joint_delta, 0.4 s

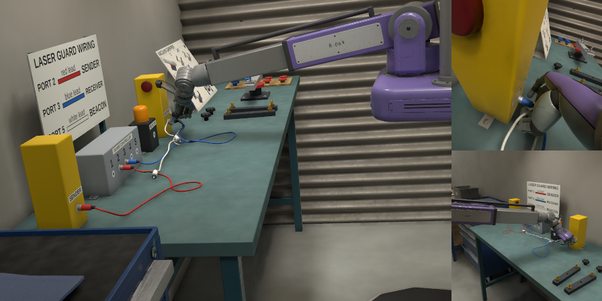R joints 4 80 249 -39 -54 101, 883 -138 43, 42 7 -91, 18 -98 0, 9, tips 17 27 104, 18 67 105, 6 35 85, -8 31 78, -18 32 70. Torso joints 708. Base. Camera -11 1655 527, 35 -89 -29, -94 -33 -11

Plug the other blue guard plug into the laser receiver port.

R504522470511485479510t500490500i499508500m500501502r500500499l500500500 B500500500
